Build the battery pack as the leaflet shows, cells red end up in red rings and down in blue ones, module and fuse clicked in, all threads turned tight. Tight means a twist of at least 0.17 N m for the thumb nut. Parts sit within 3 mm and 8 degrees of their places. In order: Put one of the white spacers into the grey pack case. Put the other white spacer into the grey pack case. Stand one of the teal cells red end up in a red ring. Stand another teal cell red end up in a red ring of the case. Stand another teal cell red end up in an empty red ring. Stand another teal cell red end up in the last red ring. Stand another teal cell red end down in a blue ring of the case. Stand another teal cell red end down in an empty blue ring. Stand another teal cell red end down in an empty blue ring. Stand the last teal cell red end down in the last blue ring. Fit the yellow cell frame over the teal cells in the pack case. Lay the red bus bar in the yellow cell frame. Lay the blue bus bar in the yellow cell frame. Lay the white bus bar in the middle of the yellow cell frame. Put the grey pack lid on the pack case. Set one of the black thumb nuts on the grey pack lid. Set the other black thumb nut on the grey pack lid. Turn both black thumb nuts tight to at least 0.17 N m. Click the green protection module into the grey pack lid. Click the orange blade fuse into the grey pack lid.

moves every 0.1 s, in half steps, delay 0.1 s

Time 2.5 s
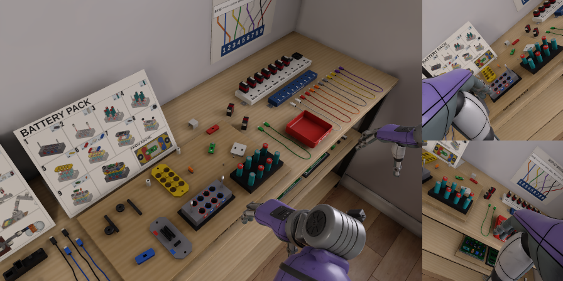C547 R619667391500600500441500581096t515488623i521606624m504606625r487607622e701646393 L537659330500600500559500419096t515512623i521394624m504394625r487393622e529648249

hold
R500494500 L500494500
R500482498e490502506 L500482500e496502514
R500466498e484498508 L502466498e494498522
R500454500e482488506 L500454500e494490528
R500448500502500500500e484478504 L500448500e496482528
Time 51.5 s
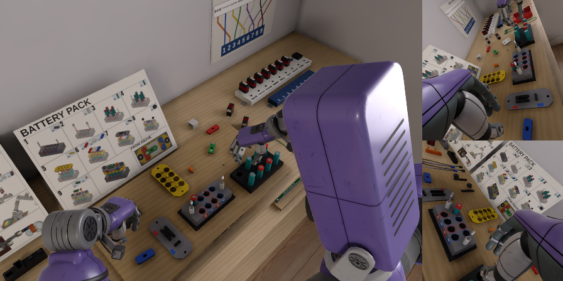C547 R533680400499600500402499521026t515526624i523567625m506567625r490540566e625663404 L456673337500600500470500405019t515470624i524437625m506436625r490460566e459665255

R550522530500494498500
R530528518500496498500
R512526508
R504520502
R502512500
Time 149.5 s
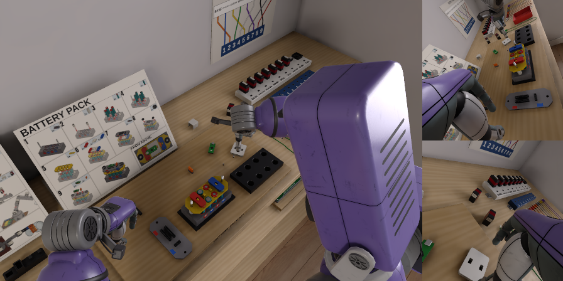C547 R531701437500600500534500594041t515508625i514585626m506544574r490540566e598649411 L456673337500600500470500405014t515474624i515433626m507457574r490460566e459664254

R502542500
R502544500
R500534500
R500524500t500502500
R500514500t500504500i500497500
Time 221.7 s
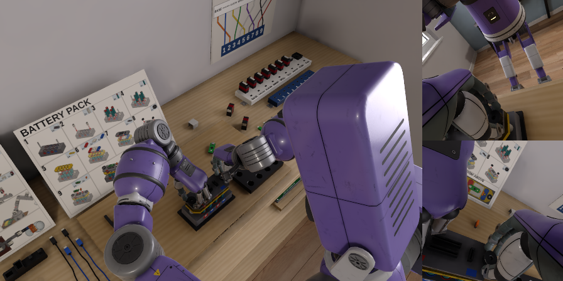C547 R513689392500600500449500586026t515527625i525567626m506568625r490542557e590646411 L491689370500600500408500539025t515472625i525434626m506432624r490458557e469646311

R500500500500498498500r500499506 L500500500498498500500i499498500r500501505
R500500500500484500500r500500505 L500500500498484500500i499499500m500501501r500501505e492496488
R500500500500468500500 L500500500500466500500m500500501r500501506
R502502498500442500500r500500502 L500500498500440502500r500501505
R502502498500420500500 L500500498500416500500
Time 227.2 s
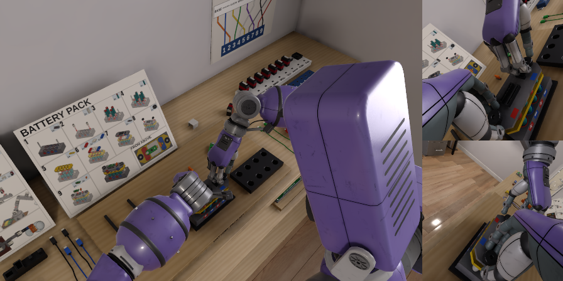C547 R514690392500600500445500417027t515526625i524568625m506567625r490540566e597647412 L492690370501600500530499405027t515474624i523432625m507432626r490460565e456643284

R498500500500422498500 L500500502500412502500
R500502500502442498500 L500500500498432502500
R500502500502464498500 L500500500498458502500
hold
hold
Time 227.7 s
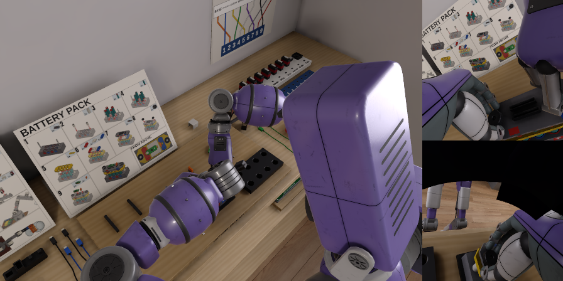C547 R513690392500600499504499400027t515526625i524568625m506568625r490540566e580648409 L492689370500600500585500448027t515474624i523432625m507432626r490460566e462645301

R500500500502500500500
L502502500500500500500
hold
hold
Rt500506499i500496500m500495500 L500500498t500496500i500505500m500506500
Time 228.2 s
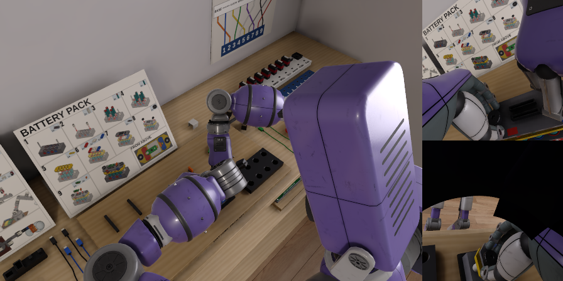C547 R513690392500600500505500400027t515526625i524568625m506568625r490540566e580647409 L492690370500600500585500448027t515474624i523432625m507432626r490460566e462645301

hold
R498498502t500505500i500496500m500495500 L498500498t500496500i500506500m500506500
Rt500499500i500501500m500499500 Lt500496500i500501500m500500499
Rt500506498i499497499m500496498r500500499 Lt500494499i500504499m499505498
R500500500t501514496i499493498m500492497r500500497 Lt501486495i499507497m499508496r500500497
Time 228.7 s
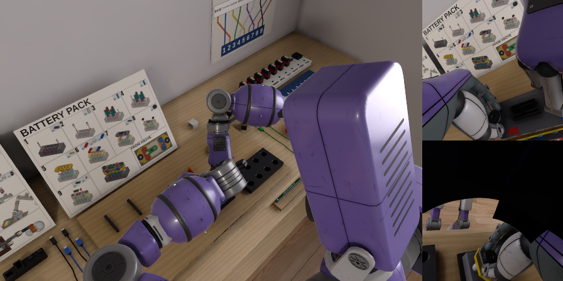C547 R513690392500600500505500400021t515529624i524565625m506565626r490540566e580647409 L492690370500600500585500448020t515471625i524436626m507435626r490460566e462645301

Rt502520493i498490497m500490495 Lt501486495i499509497m499509496
Rr500500497 Li499508498m500508497r500500497
Rt502519494i498490497m499489496r500500497 Li499508498r500500497
Ri499490497r500500497 Lt500486496
R500500500500502500500r500500497e504490502 L500500500500502500500r500499497
R500500500500508500500r500501497e508492502 L500500500500508500500
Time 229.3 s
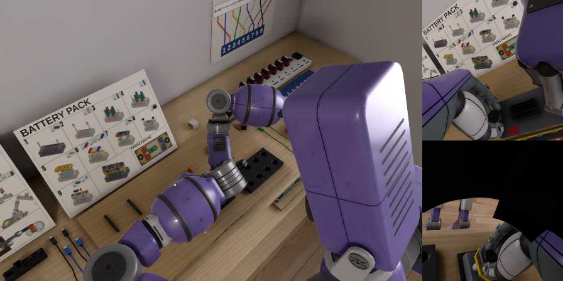C547 R513690392500600500505500400017t515532624i524564625m506563625r490540561e580647409 L492690370500600500585500448017t516469624i524437625m506437625r490459561e462645301

R500500500500516500500 L500500500500516500500r500499497
R500500500500526500500 L500500500500526500500
R502500500500536500500r500501498 L500500498500534500500
R502500500500546500500 L500500498500544500500r500499498
R500500500500550500500 L500500498500550498500t501485495i498509497m500508497e482492456
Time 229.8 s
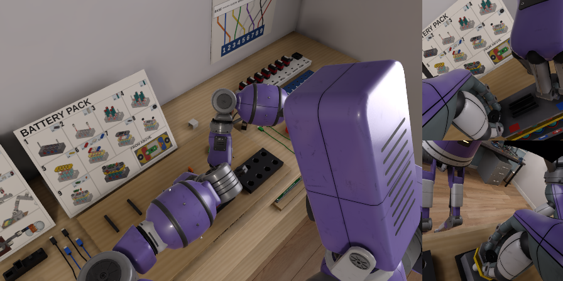C547 R513690392500600500487500401016t515532624i524563625m506563625r490541558e584647410 L492690370499600500575501434017t515470624i524437625m506437625r490458557e460645296

R500500500500552500500r500501499e550498506 L500500498500554498500t501483495i498510497m500509497r500499499
R502500500500554502500 L500500498500554500500t501481494m500510497
R502500500500554502500 L500500498500554500500t501480493i498511496m500511496
R500500500500552500500 L500500500500552500500
R500500500500548500500 L500500500500548498500
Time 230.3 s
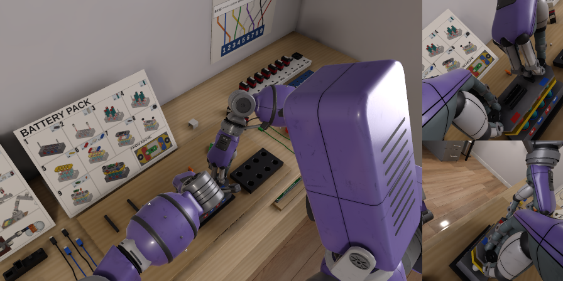C547 R514690392500600500444500417016t514532624i524563625m506564625r490543556e597647412 L492690370499600500537500407017t515469624i524437625m507437626r489457556e456643285

R500498500500536500500e528488502 L500498498500538498500
R500500500498518500500
R500500500 L500500500500506500500
hold
hold
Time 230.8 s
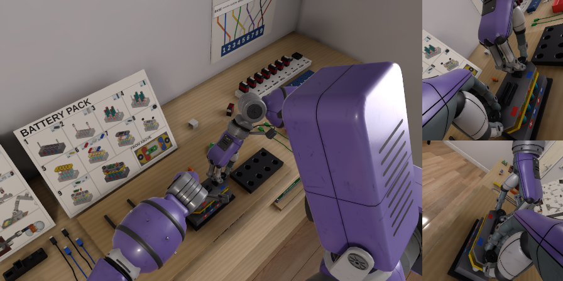C547 R514690392500600499424500435017t514532624i524563625m506564625r490543556e603645412 L491690370500600500512500401017t515469624i524438625m507437626r489457556e455644280

R500500500502506500500 L500500498500506500500
R500500500502514500500t504519493r500501500 L500500498500512500500
R500500500500522500500 L500498500500522498500
R500500500500532500500 L500500500498530498500
R500500500500542500500 L500500498500542500500e498492488
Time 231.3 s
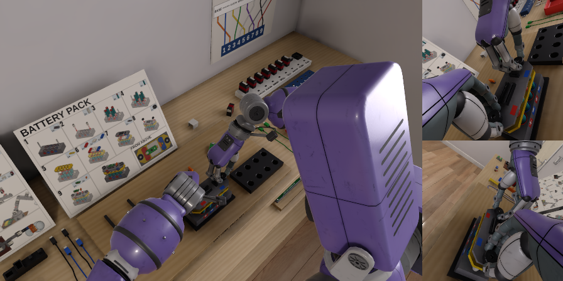C547 R514690392500600500419500441017t514532624i524563625m506563625r490543556e604645412 L491690370500600500503500400017t515469624i524438625m507437626r489457556e455644279

R500500498500548500500 L500500498500548500500
R500498500500552502500 L500500498500552500500
R500500500500554500500 L500500498500554500500
R500498500500554500500t507513496i498493498m500493497 L500500500500554500500
R500498500500554500500t507514496 L500500500498554500500
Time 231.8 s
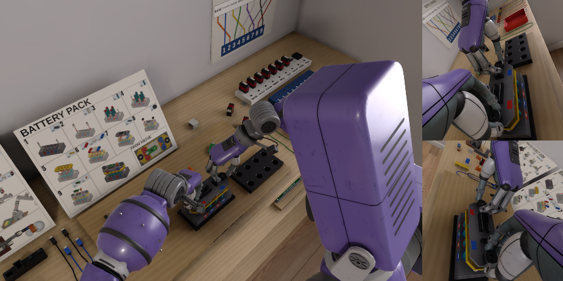C547 R514690392500600500402500480016t512532623i525563625m506563625r490544556e610643412 L491690370500600500462500408017t516469624i524437625m507437626r489457556e455644278

R500500500500550500500t508516495i498492498m500491496 L500500498498550500500t501483495i498510497m499509496
R500500500500544500500t507518494i498491498m500490496 L500500498500542500500t501487496i498508498m499508497
R500500500500528500500t506519493i498490497 L500500498500526500500
Lt499486496
Rt507519494m499490496 L500500500t499484495i499510497m500509496
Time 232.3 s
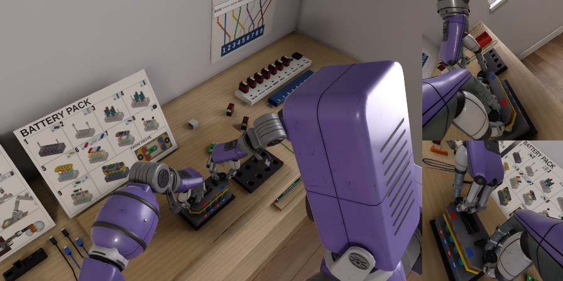C547 R514690392500600500402500519016t513532624i524563625m507563625r490544556e609643412 L491690370500600500430500429017t517469624i523437625m506437626r489457556e456646283

hold
R500500500 Lt498483495
hold
Rt508520493
hold
L500500500500502500500t498480493i498511496m500510496
L498498500502508500500
L498498500502514500500
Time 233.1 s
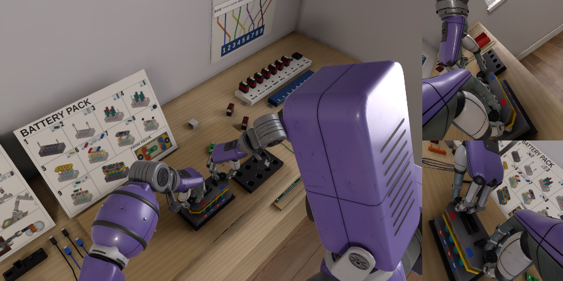C547 R514690392500600500402500519016t514532624i525562625m506563625r490544556e609643412 L491690370500600500429500430016t517469624i524438625m506437625r489457556e456646283

L498498500500524500500
L500498500500534500500
L500498500500544500500
L500498500500550500500
Rt509520493 L500500500498552500500t497481493
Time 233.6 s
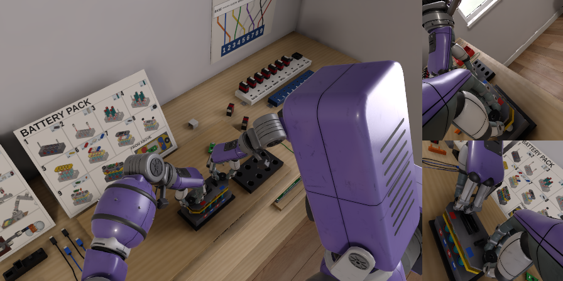C547 R514690392500600500402500519016t514532624i525563625m506563625r490544556e609643412 L491690370500600501410500456016t517469624i524437625m506438625r489457556e458648290

L500498500500552500500e516494544
L500498500500548500500
L500498500500540502500
L500498500500522502500t496481493
hold
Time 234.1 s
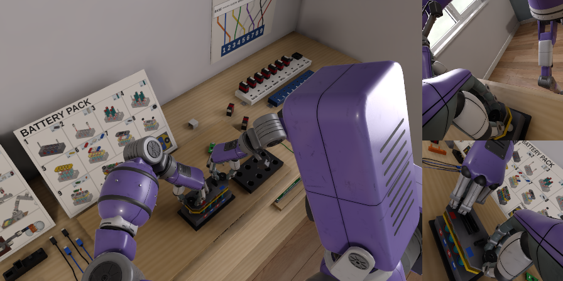C547 R514690392500600500402500519016t515532624i525563625m506563625r490544556e609643412 L491690370500600501400500491016t517469624i524437625m506438625r489457556e462648299

hold
R502500500500492500500t505513496i498493498m500494498 L500498498500492500500t497487496i498508498m500506498
R504500500500484500500t501503499i499498499m500498499 L500498498500484500500t499497499i500502499m500501499
R504500500500480500500t500499500i500501500m500501500 L500500498500474500500t501501500i500499500m500499500
R502500500500474500500t500498500i500501500m500501500 L500500498500464500500t501501500i500499500m500499500
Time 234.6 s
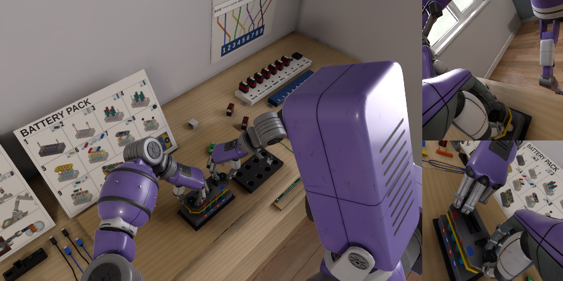C547 R514690392500600500400500510019t515531624i525565625m506565625r490544556e610643411 L491690370500600501402500482019t517470624i524436625m506437626r489457556e461648297

R502500500500460500500t500498500i500501500m500501500 L500500498500442500500t501502500i500498500m500499500
R500500500500444500500t500497500i500501500m500502500 L500500498500420500500t500502500i500498500m500498500e476490434
R500500500500432500500t500497500i500501499m500503499 L500500498500404498500t500503500i500497500m500498499
R500500498500426500500 L500500500500396498500t500501500m500498499
R500502500500428500500 L502500500500400498500
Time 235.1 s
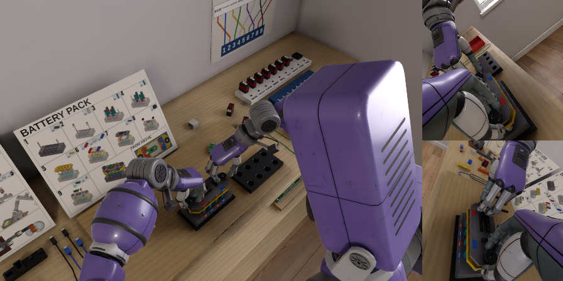C547 R514690392500600500408500461025t515527624i525567625m506568625r490544556e609644412 L491690370500600499437499422026t517473624i524432626m506433625r489457556e456646282

R500500502500432502500 L504498500502404500500
R500500502500432500500m500499500 L504500500502404500500m500499501r500501502
R500500500500430500500r500498504e446504502 L502500500502402498500t499500500r500501503
R498500500500430500500i499500501r500498505 L502500502502402498500t499501500m500499500r500501505
R498500502502428500500 L502500502500398500500r500501505
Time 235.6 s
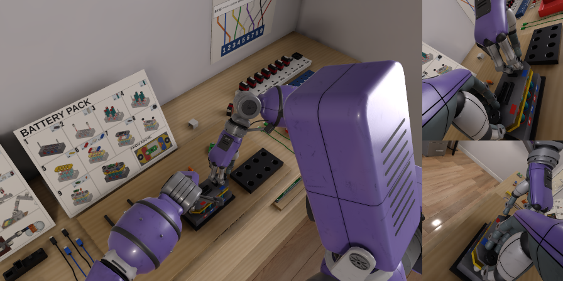C547 R514690392500600499443499418026t515527624i525567625m506568625r490542558e600646412 L491690370501600500510500401026t517473624i524432626m506432626r490458558e455643279

R498500502502430500500t500499500 L502498504500400500500t499501500r500501505
R498500500500430500500r500500502 L502500502500402502500r500501504
R500502500500442500500m500501501r500499503e444494490 L500500502498416502500r500501503e528502578
R500502500502458498500i500501500r500499503 L500500500498440502500
R500500502502476498500r500499503 L500500500498464500500
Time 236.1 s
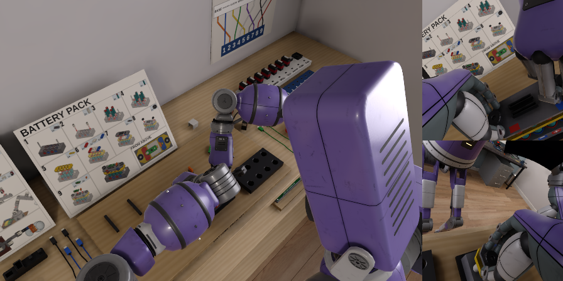C547 R514690392499600499497499400027t515526624i524567626m506568625r490541563e584647410 L491689370500600501579500439027t516474624i524432626m506432625r490460565e460645296

L500502498498484500500
R500500500500498500500 Lr500500501
Rr500500501
hold
R498500500t500503501i500494500m500494500 Lt499496500i500506500m500505500
R496500498
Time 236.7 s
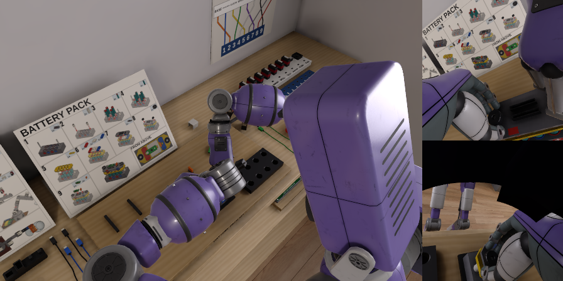C547 R514690392500600500505500400025t515526624i524567626m506567626r490540566e580646409 L492690370500600500585500448025t515473624i524433626m506433625r490460566e462645300

R496500498t500504501i500494500m500494500 Lt500496500i499506499m500505500
Rt500505500i500499500m500500499 Lt500496500i499502499m500505500
R498500502502504500500t500505498i499496499m500497498 L502502500500502500500t501491497i499506498m500504498r500500499
R498500502502508500500t501515495i498491497m500491496r500500498 L502502500500508500500t502481494i498511497m500508496r500500497
R500500500500514500500t502524491i497486495m500486495r500500497 L502500500500516500500t502477492i498514496m500510495
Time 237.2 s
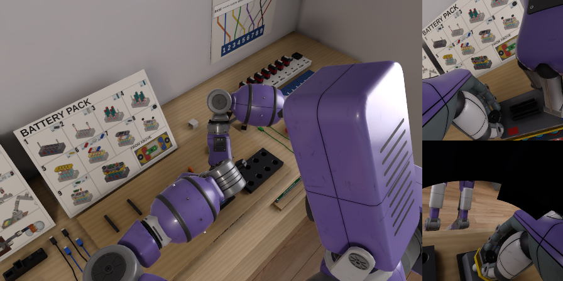C547 R513690392500600501502501400018t515530624i524563626m506563625r490540565e580646409 L492690370500600500584500446017t515469624i524437625m506437625r490460565e462645300

R500500500500520500500t502527489i497484494m500486494r500500497 L500500500500522500500t501483495i498511497m500508497r500500497
R500500500500524502500r500500497 L500500500500524500500t501482494i498512496m500509496r500500497
R500500500500524502500r500500497 L500500500500524500500t501479492i498513495m500510496
R500498500500526500500t504527489i498486495r500500497 L500500500500524500500t500476491i498515495r500499497
R498498500500524500500r500501497 L500500500500524500500t499475490m499511495
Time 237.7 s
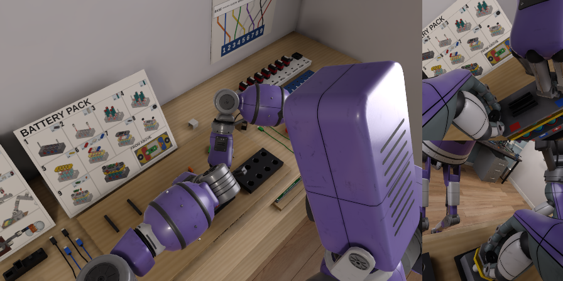C547 R513690392500600500484500401016t513531624i524561625m507563625r490540561e585647410 L491690370500600500573500432016t518469624i524438625m506437625r490460561e460645296

R498500500500524500500 L500500500500524500500r500499497e490492478
R500500500500524500500t508527490m498485494r500501497 L502500498500524500500r500499497
R500500500500524500500e524492504 L500500498500524500500
R498498500500526502500 L500500500500526498500t497477491m501512495r500499498
R498498500500526502500t510527489r500501499 L500500500500526498500
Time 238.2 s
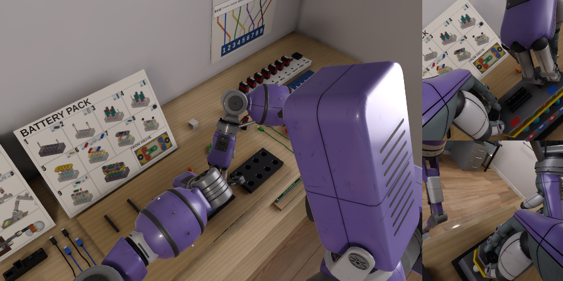C547 R513690392500600500461500408015t511531624i524560625m506563625r490542557e592646411 L492690370500600500555500416015t518468624i524438626m505437625r490458556e458644290

R500500500500524500500 L500500500500524500500
R498500500500526500500 L500500500500524500500
R498500500500526500500t512527489r500501500 L500500500500526500500t495477491r500499500
R500498500500520500500 L500500500500522500500
R498498500500510500500
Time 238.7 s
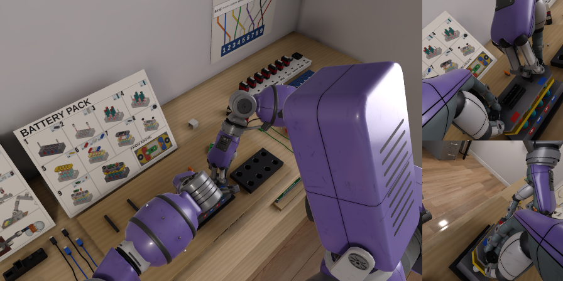C547 R514690392500600500444500417015t511531624i524560625m506563626r490543556e596646412 L491690370500600500537500407015t518468624i524438626m506437625r490457556e457644285

R498500502
Rt513528489
hold
L500500500500504498500
Rt514528489 L500500500500510498500
L500500500500516500500
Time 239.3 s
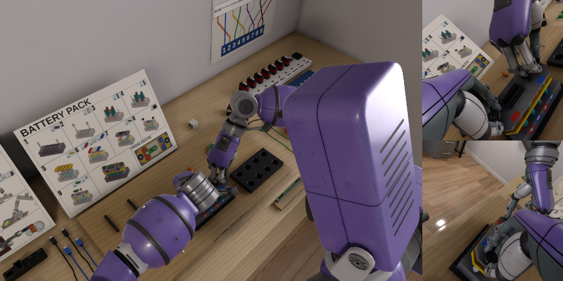C547 R514690392500600500443500418015t511531624i525560625m506563626r490543556e597646412 L491690370500600500533500405015t516468624i524438626m506438625r490457556e456645284

L500500500500520500500
Rt515528488i497487495 L502500500500524500500t496476490m500511495e496494484
L502500500500526500500
L502500500500526500500
L500500498500526500500
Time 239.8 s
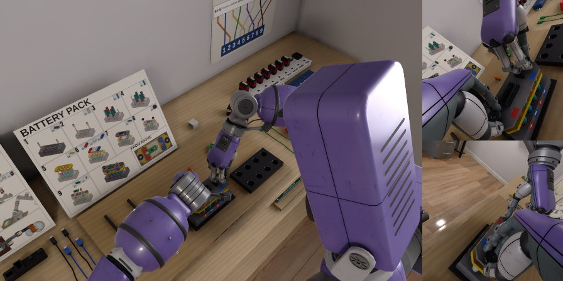C547 R513690392500600500443500418015t513531624i525560625m506562625r490543556e597646412 L491690370500600500513500401015t516468624i524438626m505438624r490457556e455644281

L500500498500524500500
Rt514528488i495485494 L500500500500520500500
L502500500500514500500
L502500500500508500500t495476491
hold
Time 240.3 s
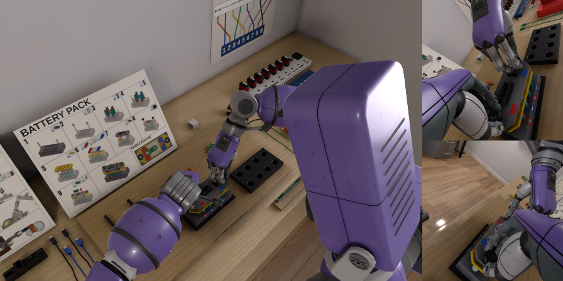C547 R513690392500600500443500418015t514531624i524562625m505562625r490543556e597646412 L491690370500600500499500400015t516468624i524438626m505438624r490457556e455644279

hold
R500498500500496500500t511521493i498488496m500490496 L500500500500494500500t496482493i498511496m500507497
R500498500500488500500t504507498i499496499m500497499 L502500500500484500500t498494498i499504499m500503499
R500500500500480500500t500499500i500501500m500501500 L502500500500474500500t500501500i500499500m500499500
R500500500500476500500t499499500i499501500m500501500 L502500498500462500500i500499500m500499500e504498518
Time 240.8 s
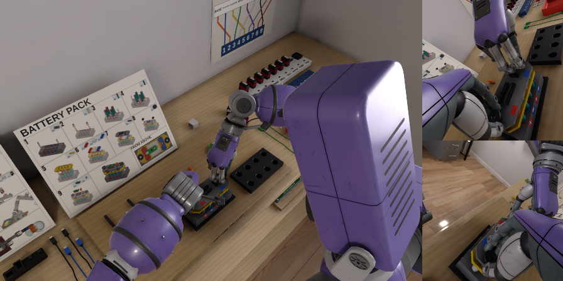C547 R513690392500600500448500415017t514530624i525562626m505562626r490543556e596646412 L491690370500600500506500400017t515469624i524437626m505438625r490457556e455644279

R500500500500464500500t500499500i499502500m500502500 L502500498498440500500t501501500i500498500m500498500
R500500500500452500500t500498500i500502500m500502500 L500500500498418500500t501502500i500498500m500498500
R498500500500442500500t500496500i500504500m500504500r500499501 L500500502500406500500t501504500i500496500m500498500e524500576
R498500502500444500500t501496500r500499505 L500500502500408502500t500503500m500498499
R500500500500456498500t501498500m501503500r500497507 L500500502500426502500
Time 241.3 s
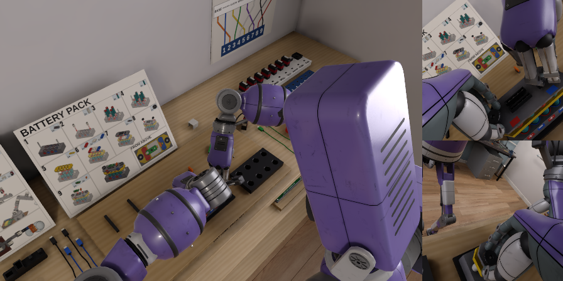C547 R513690392499600500490500401026t514526624i524567626m505566626r490542558e584647410 L492690370501600500570499428026t516474624i525432626m505433625r490457556e459644294

R500500500502470498500t501500500r500498507e470492494 L500500502500448502500m501500500r500502504
R500500500502486500500r500499505 L498500500500474502500t499500500r500503506
Li499500500m501500501r500502506
L500500500500498500500r500501505
Lr500500504
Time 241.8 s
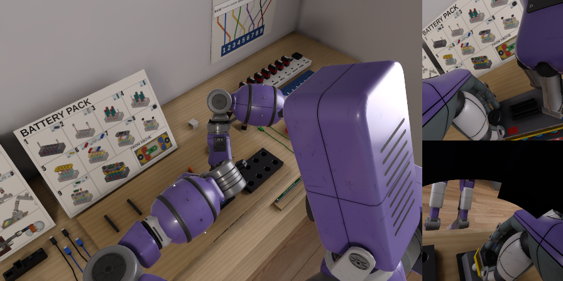C547 R513690392500600500504500400028t515526624i524568626m506568626r490540565e580646409 L492690370500600500585500448027t515474624i524432626m506432625r490459563e462646300

Rt500502500i500496499m500496499 Lt500498500i500505499m500503500r500500504
Rt500504500i500494499m500494499 Lt500496501i500507500m500505500
Rt500504500i500494500m500495500 Li500506500m500505500
Rt500504500i499501500m500498500 Lt500496500m500501500
Rt500504500m500501500 L500500500t500498499i500503499m500502499
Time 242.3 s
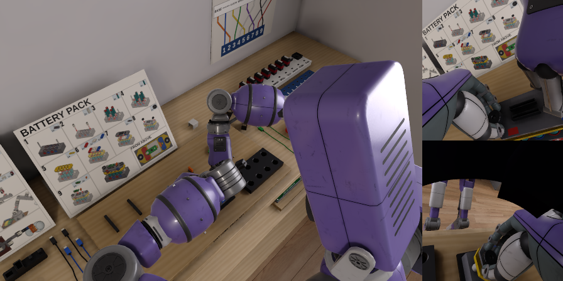C547 R513690392500600500504500400020t515529624i524564626m506564626r490540565e580646409 L492690370500600500585500448020t515471625i524437626m506436626r490459566e462646301

Rt501508498i499494498m500495498 L500500500500506500500t501488496i499507497m500506497r500500498
Rt502517494i499488497m500490496r500500497 L500500500500512500500t502478492i498512496m499512495r500500497
Rt502517494i499487497m500489496 L500500498500518500500t503472489i497515495m499514494e492490484
Rt502517494r500500497 L500498498500522500500t502473490r500500497
Rm499490496r500500497 L500498500500524500500r500500497
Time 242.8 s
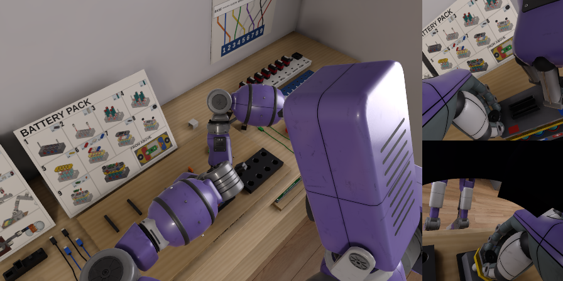C547 R513690392500600500504500400017t515531624i525563625m507563625r490540563e580646409 L492690370500600500579500438016t517469624i524438626m506438625r490459563e461644298

L500498500500524500500t500474490i498516494m500512495
Rr500500497 L500500500500524500500r500499497
L498500500500524500500
Rr500501497 L500498500500526500500
L500498498500526500500t497474489i497514495r500499497
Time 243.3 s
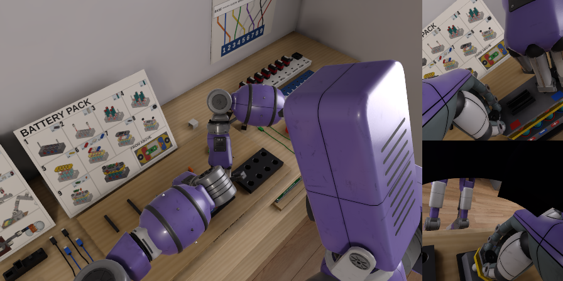C547 R513690392500600500504500400016t515531624i525562625m506563625r490541558e580646409 L491690370500600500563500423015t520468624i525439625m506438625r490458559e459644292

L500500498500524500500
R500500500r500501499 L500500500500524500500t494475490
L500498500500526498500
L500498498500524498500
L498500498500524500500
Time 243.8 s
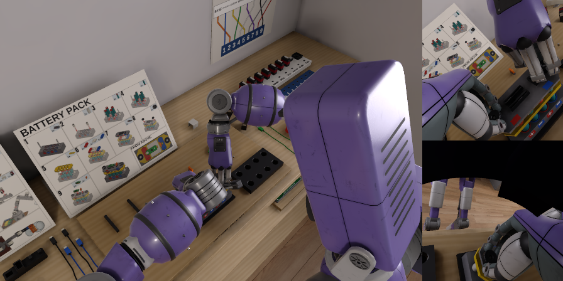C547 R513690392500600500504500400016t515531624i525562625m506563625r490542556e580646409 L491690370500600500545500411015t521468624i524438625m506438625r490458556e457645287

L500500500500524500500t492475490r500499499e494492482
L500498500500516500500
Lt491475489
hold
hold
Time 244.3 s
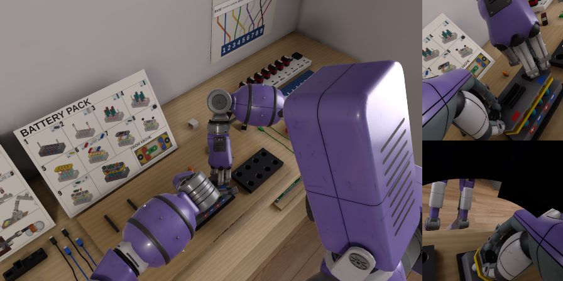C547 R513690392500600500504500400016t515531624i525562625m506562625r490542556e580646409 L491690370500600500536500407015t518468624i524438626m505439625r489457556e456643285

hold
hold
Lt494475490
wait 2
R500500500500494500500t501509498i499495499m500495499 L502498500500496500500t497487496i499508498m500505498
R500500500500488500500t499500500i500499500m500499500 L502498500500492500500t501500500i500500501m500501500
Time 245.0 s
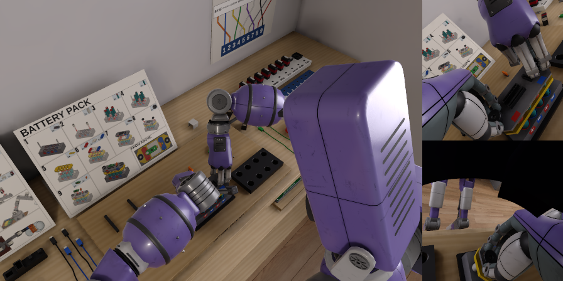C547 R513690392500600500504500400016t515531624i525562625m506562625r490542556e580646409 L491690370500600500536500407015t516469624i524438626m505438625r489457556e456643285

Rt500499500i500501500m500501500 L502498500500494500500t501501500i500499500m500499500
Rt500499500i500502500m500502500 Lt500501500i500499500m500499500
R500498500t500499500i500502500m500503500 L500498500t500501499i500498499m500498499
R500496500t500498500i500503500m500503500 L500496500t500502499i500497499m500498499
Lt500503500i500496500m500496500
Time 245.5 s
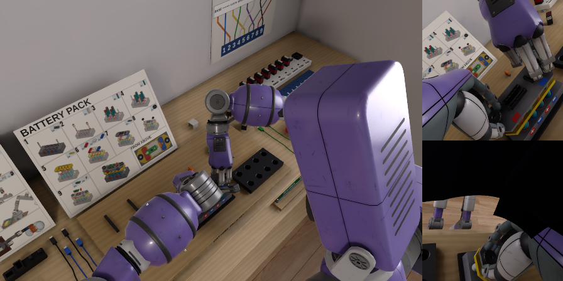C547 R513689392500600500509500400023t515528624i525566626m506566625r490542556e579646409 L492689370500600500540500408022t517472624i525435626m505435625r489457556e457643286

Ri500502500r500499503 Lm500497500
Rt500499500i499501500m500501500r500499505 Lt499502500i499498500r500502504
Rt500499500r500499505 Lt499501500m501500500r500501505
Rr500499505 Li499500499r500501505
Rr500499504 Lt499500501m501500501r500501505
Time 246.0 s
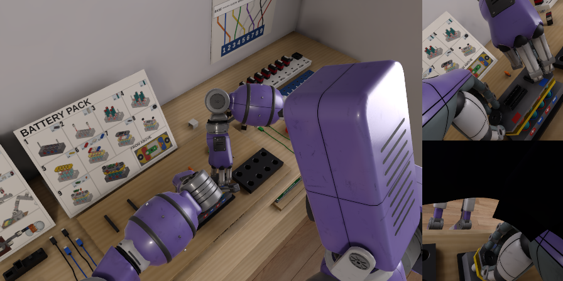C547 R513689392500600500509500400026t515527624i524568626m506567625r490541562e579646409 L492689370500600500540500408027t516474624i524431626m506433625r490458560e457643286

Rr500499503 Lr500501505
Rr500500502 Lr500501504
hold
hold
R500486500500502500500 L498486498500502500500
R500474502500508500500t500498500i500501500m500502500 L494472494500506500500
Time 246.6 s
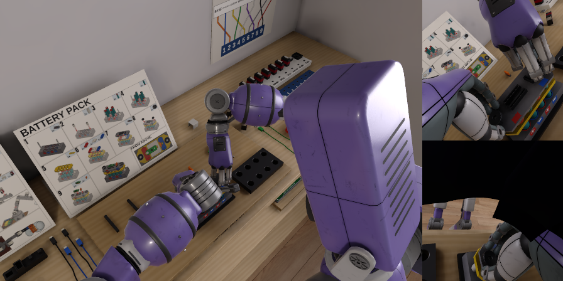C547 R513689392500600500509500400026t515526624i524568626m506567625r490540566e579646409 L492689370500600500539500408027t515474625i524432625m506432626r490459566e456643285

R498466510500520500500 L478458480500518500500
R496472518500532500500 L458456462500530500500
R496480528500538500500 L440462448500536498500
R496494534500540500500e524490508 L432474440500538498500
R494504538500540500500 L428482436500538500500
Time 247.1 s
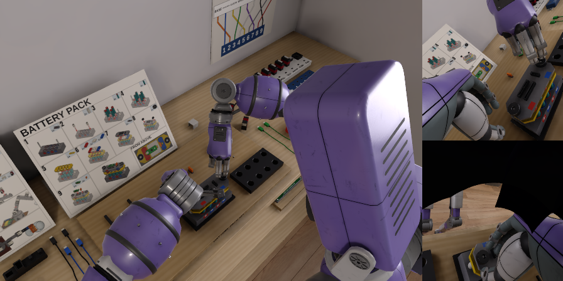C547 R512682396500600500485500401029t515524624i524569626m506569625r490540566e584643410 L482679361500600500518500402027t515474625i524432625m507432626r490459566e454639266

R494508538500540500500 L426484434500538500500e506492408
R494510538500540500500 L426484436500538500500
R494514538500540500500 L426484436500540500500
R496518536500540500500 L434488442498536500500
R496516536500540502500 L442488450498530500500
